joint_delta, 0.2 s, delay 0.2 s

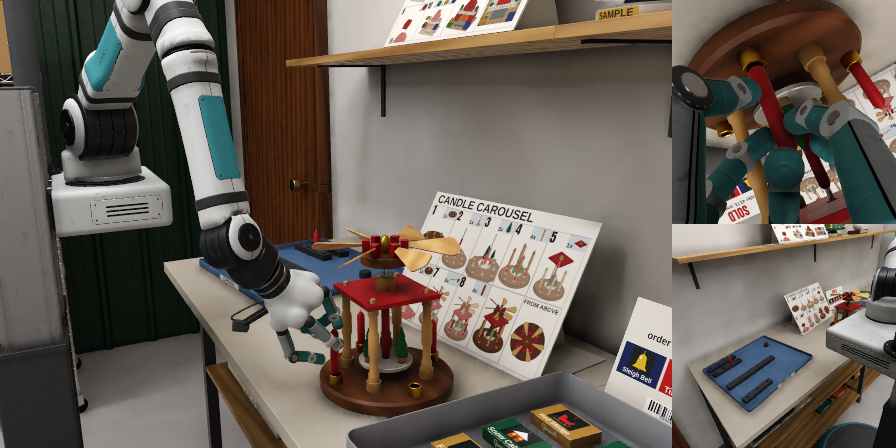R joints 72 45 117 78 42 -153, 359 -393 105, 66 11 -75, 73 13 67, 43, tips 0 -39 147, 12 -3 146, 17 23 147, 13 -17 93, -14 -3 146. Torso joints 816. Base. Camera -14 -1262 506, 39 89 -22, 91 -41 -2

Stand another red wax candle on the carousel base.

R495508495508496495501t500500500i494500497m500500500r499500500l505501498 B500500500
